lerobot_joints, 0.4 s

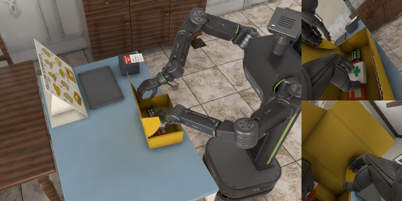R joints 115 20 -124 90 54 -51 91, 659 -62 979, 30 1 -96, 96 1 30, 35, tips 12 15 104, 18 63 105, 3 62 105, -11 64 102, -23 66 92. L joints 91 28 -104 79 105 -38 -18, 596 28 873, 3 -5 -100, -47 88 -6, 36, tips 13 -16 104, 18 -64 105, 4 -64 105, -10 -64 102, -23 -66 92. Torso joints 649. Base. Camera 867 895 2046, -16 -65 -74, -97 25 -1
{"right_j1.pos": 114.9, "right_j2.pos": 20.4, "right_j3.pos": -123.6, "right_j4.pos": 90.2, "right_j5.pos": 53.9, "right_j6.pos": -51.0, "right_j7.pos": 91.5, "right_grip.pos": 44, "right_thumb_x.pos": 12.5, "right_thumb_y.pos": 14.7, "right_thumb_z.pos": 104.2, "right_index_x.pos": 18.3, "right_index_y.pos": 63.0, "right_index_z.pos": 105.1, "right_middle_x.pos": 3.3, "right_middle_y.pos": 62.1, "right_middle_z.pos": 104.5, "right_ring_x.pos": -10.8, "right_ring_y.pos": 63.9, "right_ring_z.pos": 102.0, "right_little_x.pos": -23.0, "right_little_y.pos": 65.8, "right_little_z.pos": 91.7, "left_j1.pos": 91.1, "left_j2.pos": 27.9, "left_j3.pos": -103.9, "left_j4.pos": 79.3, "left_j5.pos": 105.0, "left_j6.pos": -37.7, "left_j7.pos": -17.6, "left_grip.pos": 44, "left_thumb_x.pos": 12.8, "left_thumb_y.pos": -15.6, "left_thumb_z.pos": 104.4, "left_index_x.pos": 17.9, "left_index_y.pos": -63.6, "left_index_z.pos": 105.2, "left_middle_x.pos": 3.8, "left_middle_y.pos": -64.5, "left_middle_z.pos": 105.0, "left_ring_x.pos": -10.2, "left_ring_y.pos": -63.8, "left_ring_z.pos": 102.0, "left_little_x.pos": -23.2, "left_little_y.pos": -65.7, "left_little_z.pos": 91.6, "t1.pos": 649.0, "forward.pos": 0.0, "left.pos": 0.0, "turn_left.pos": 0.0}

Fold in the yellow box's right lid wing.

{"right_j1.pos": 113.0, "right_j2.pos": 18.7, "right_j3.pos": -123.7, "right_j4.pos": 85.8, "right_j5.pos": 51.3, "right_j6.pos": -49.8, "right_j7.pos": 91.9, "right_grip.pos": 45, "right_thumb_x.pos": 12.6, "right_thumb_y.pos": 14.6, "right_thumb_z.pos": 104.1, "right_index_x.pos": 17.3, "right_index_y.pos": 63.2, "right_index_z.pos": 105.1, "right_middle_x.pos": 2.6, "right_middle_y.pos": 64.0, "right_middle_z.pos": 105.6, "right_ring_x.pos": -10.8, "right_ring_y.pos": 63.8, "right_ring_z.pos": 102.0, "right_little_x.pos": -22.9, "right_little_y.pos": 66.3, "right_little_z.pos": 91.3, "left_j1.pos": 90.5, "left_j2.pos": 27.1, "left_j3.pos": -104.4, "left_j4.pos": 78.2, "left_j5.pos": 104.9, "left_j6.pos": -38.3, "left_j7.pos": -17.8, "left_grip.pos": 47, "left_thumb_x.pos": 13.4, "left_thumb_y.pos": -15.8, "left_thumb_z.pos": 104.4, "left_index_x.pos": 17.4, "left_index_y.pos": -67.2, "left_index_z.pos": 106.1, "left_middle_x.pos": 3.7, "left_middle_y.pos": -65.2, "left_middle_z.pos": 106.3, "left_ring_x.pos": -10.2, "left_ring_y.pos": -63.7, "left_ring_z.pos": 101.9, "left_little_x.pos": -22.6, "left_little_y.pos": -65.6, "left_little_z.pos": 91.8, "t1.pos": 648.1, "forward.pos": 0.0, "left.pos": 0.1, "turn_left.pos": 0.0}
